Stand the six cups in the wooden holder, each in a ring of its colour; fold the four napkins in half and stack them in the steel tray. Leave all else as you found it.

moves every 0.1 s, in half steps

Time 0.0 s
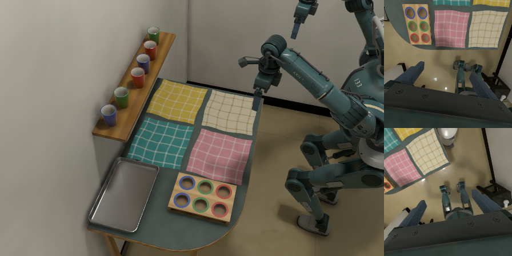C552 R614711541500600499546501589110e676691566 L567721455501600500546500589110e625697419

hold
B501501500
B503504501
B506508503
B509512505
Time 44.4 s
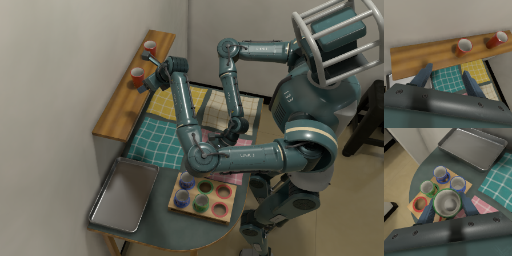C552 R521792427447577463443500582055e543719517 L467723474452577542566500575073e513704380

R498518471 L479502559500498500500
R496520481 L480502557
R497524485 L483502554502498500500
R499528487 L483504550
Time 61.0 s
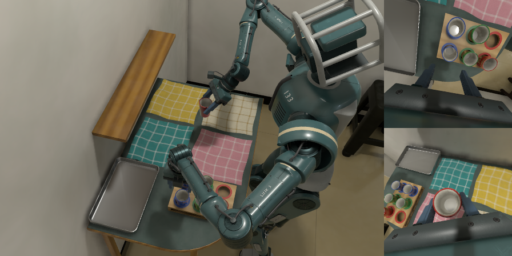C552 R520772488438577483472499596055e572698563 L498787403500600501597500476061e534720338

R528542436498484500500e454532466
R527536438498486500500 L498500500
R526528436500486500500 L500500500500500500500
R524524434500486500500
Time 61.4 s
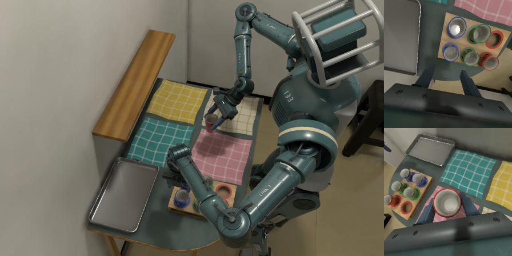C552 R526780473441577475462500592055e562706555 L497786403500600500597500475061e534720338

R525522432500486500500
R525518428500486500500e457528442
R525516421500486500500e455522433
R523516419500486500500e459528430
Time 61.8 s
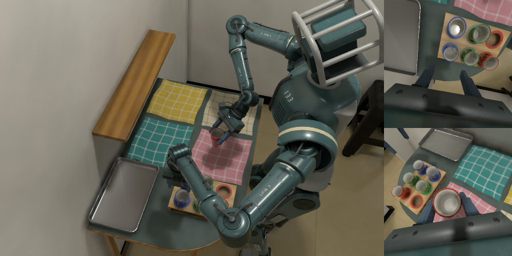C552 R532785457444577469452500588055e553712542 L497786403500600500597500475061e534720338

R523516421500486500500e465528431
R523516421500486500500e469526432
R518514422500486500500e474520431
R518514426500488500500e479520434
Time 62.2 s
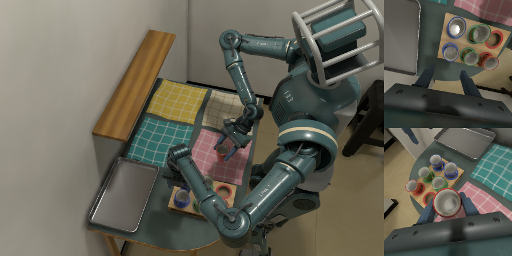C552 R537788440447577464443500582055e546718527 L497786403500600500597500475061e534720338

R517514430500488500500e484520437
R514514435500490500500e490522443
R510514445500492500500e492516449
R508514453498492500500e496514460
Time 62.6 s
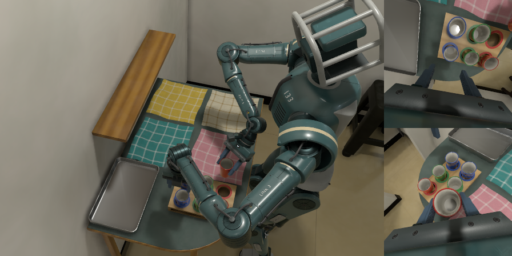C552 R540792426450577460437499578055e543722514 L497786403500600500597500475061e534720338

R506516462498494500500e499514467
R502516472
R500518480500498500500
R497522487
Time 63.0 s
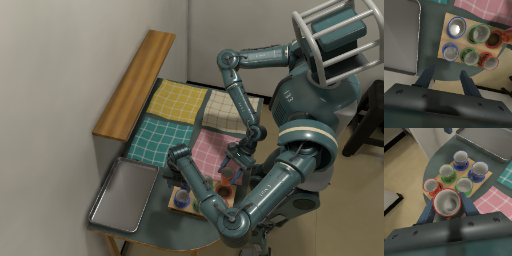C552 R540795419451577458435500576055e543726508 L497786403500600500597500475061e534720338

R496524489
R498524489
R498522491
R499520494
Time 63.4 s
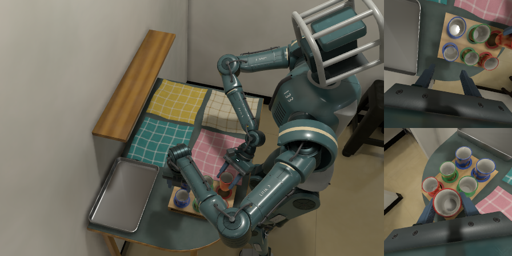C552 R540801416451577458435500576055e544730505 L497786403500600500597500475061e534720338

R499514496
R498508498
R500504498
R500502500
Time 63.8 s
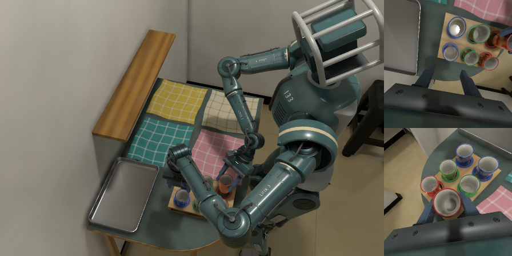C552 R539803416451577458435500576055e545732505 L497786403500600500597500475061e534720338

hold
hold
R500502500
R502506500
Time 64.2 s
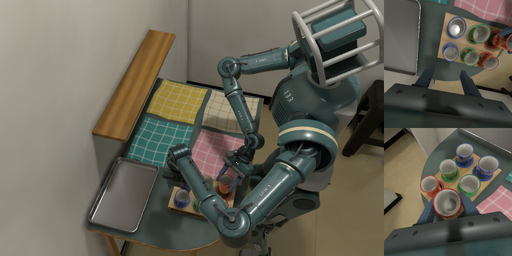C552 R539804416451577458435500576055e545732505 L497786403500600500597500475061e534720338

R502510500
R502514500e505518503
R500516500e509526506
R500516500e509526506
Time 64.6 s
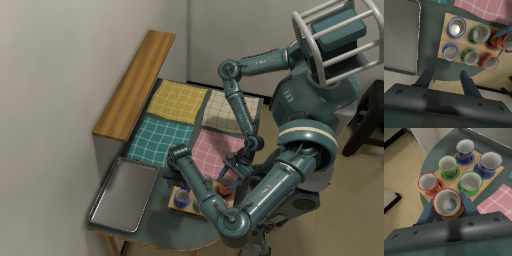C552 R540807416451577458435500576055e546736505 L497786403500600500597500475061e534720338

R500518500e508520502
R500520500
R500520500
R502520502
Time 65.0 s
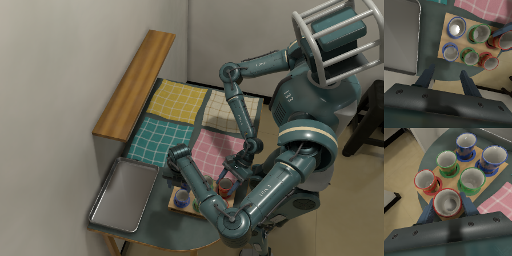C552 R540811416451577458435500576055e547739506 L497786403500600500597500475061e534720338

R502518500
R500516500
R500512500
R500506500
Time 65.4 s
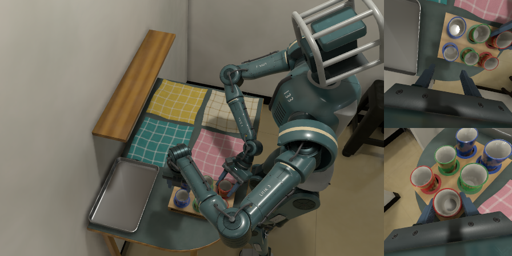C552 R540814416451577458435500576055e548742505 L497786403500600500597500475061e534720338

R500502500
R500502500500500500512
hold
hold
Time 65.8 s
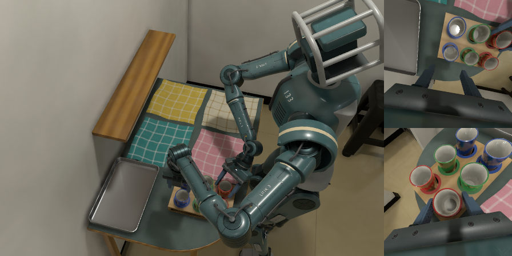C552 R540815416451577458435500576067e549742505 L497786403500600500597500475061e534720338

hold
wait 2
R502490500
R504480503
R505468503e491478504
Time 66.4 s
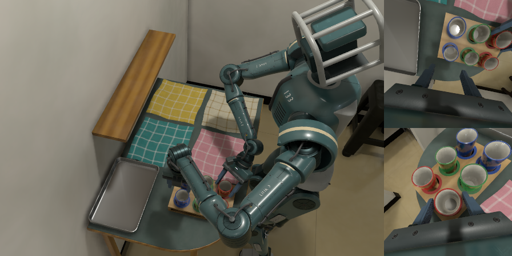C552 R540813416451577458435500576067e548741506 L497786403500600500597500475061e534720338

R507458506500500500503e489472504
R511452506e490472508
R510452510e492474511
R508458510e492474511
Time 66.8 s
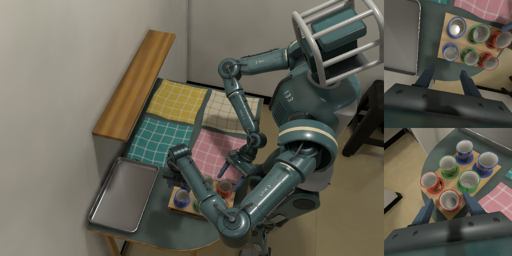C552 R542802418451577458435500576070e546735508 L497786403500600500597500475061e534720338

R508468512e496484509
R505478515e497486514
R506486522502500498500
R508490530504498499497 L503500505
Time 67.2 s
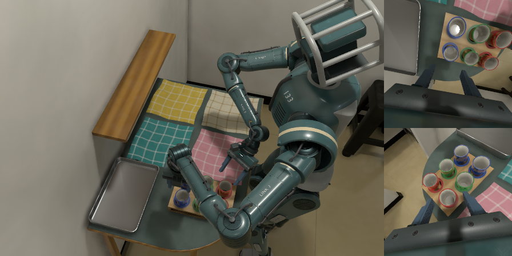C552 R544797421452577459435500576070e545731511 L497786403500600500597500475061e534720338

R510492539505494497500 L506502509
R513492548507494495500 L513502517
R513492554507494495500 L517502524
R514492560507492495500e506464550 L524502532
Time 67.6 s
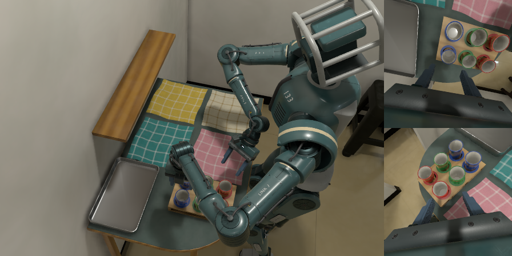C552 R546795431455580460431498573067e545727520 L500787407500600500597500475061e533721339

R517494567509490494500e508456551 L529502539500500500497
R519494574512490492500e511452553 L533502546
R520494578512488490497 L538502551
R520494580512488490500 L543502556
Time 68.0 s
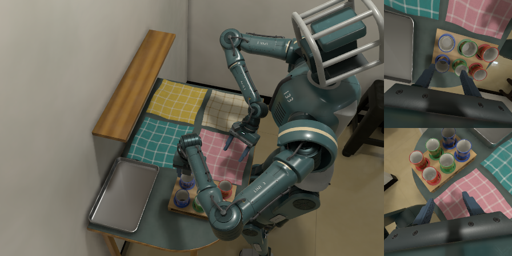C552 R550794447463585463425496567067e548716532 L507787417500600500597500475061e529723345

R521494584514488493500 L545504560
R522494588514488491496e533436556 L548504563
R522496588514486491500e539436557 L552504566
R524496591514486491500e555458569 L553504568
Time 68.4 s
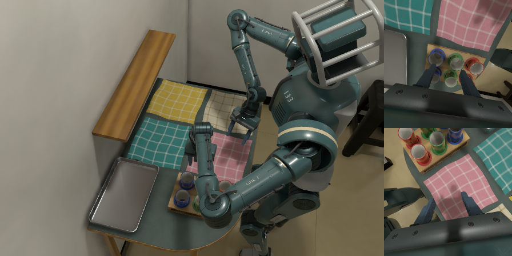C552 R555792466472591469419495558063e555704546 L518788430500600500597500475058e523726355

R523496593514486491500e571480578 L552504572
R523496593514486491500e583490583 L552502572e474512576
R522496590517486489497e590498576 L554502573e478512583
R522498588517486489500e594504569 L554502573
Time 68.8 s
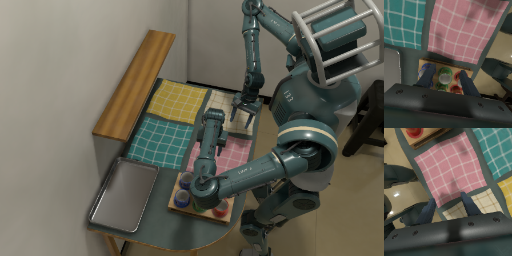C552 R559791487481595477413495549060e573701564 L529788446499600500597501475058e517730372

R522498588514486491500e600510558 L555504571500500498500
R523498587514486491500e602510552 L551504568
R522496582514486491500e596514539 L551504568
R519496577514486493500e594522530 L548504565
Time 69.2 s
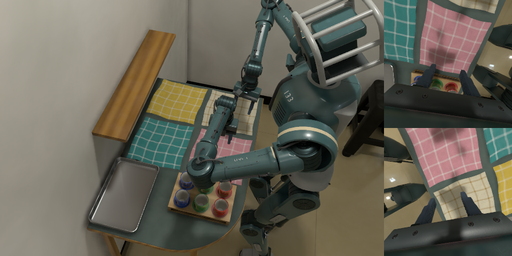C552 R564791506490598485408496540060e596703576 L541789462500600500597500475058e515734391

R517498573514486493497e589526525 L547502561500500500497
R516500569512488492500e580526517 L543502556500500500497
R515498564511490494500e570522508 L540502551
R513498556509490494500e556516506 L535502546
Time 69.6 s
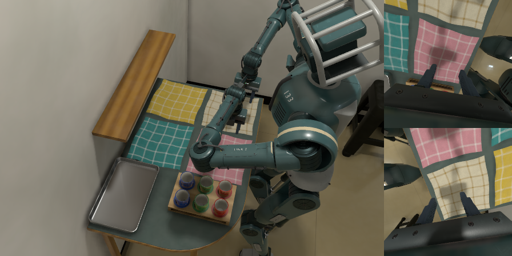C552 R568790521496600494405498531057e614709580 L550790474500600499597500475055e517736407

R510498549509492494500e544512503 L530502541
R508500540507494495500 L526502534
R508500532507494497500 L521502527
R505498524504496499497 L514500519
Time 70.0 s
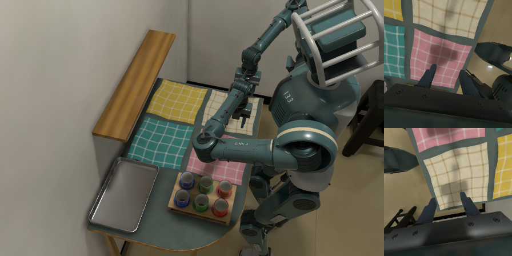C552 R570790530499600499403500526057e622711580 L556790482500600499597500475055e520737416

R503500515502498498500 L508500512
L503500505
hold
hold
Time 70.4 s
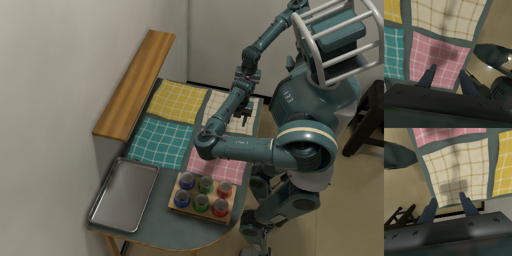C552 R570790532500600500403500525054e623711580 L557790484500600500597500475055e521737418

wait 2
B500499500
B501497500
B502496500
hold
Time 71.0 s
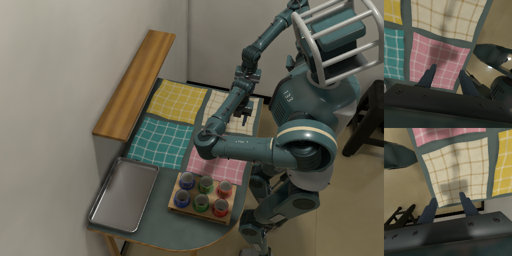C552 R570790533500600500403500525054e623711581 L557790485500600500597500475055e521737419

hold
hold
hold
hold
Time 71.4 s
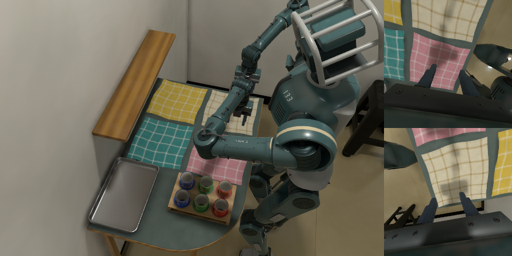C552 R570790533500600500403500525054e623711581 L557790485500600500597500475055e521737419

hold
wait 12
B500499500
B500495500
B500487500
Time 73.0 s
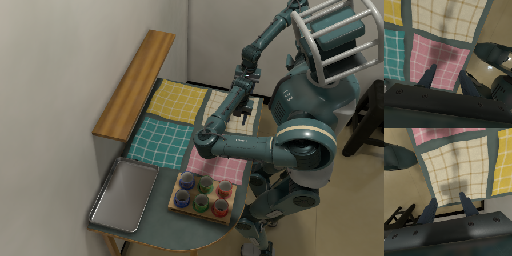C552 R570790535500600500403500525054e623711582 L557790486500600500597500475055e521737419

B499479500
B499473500
B499471500
B499472500
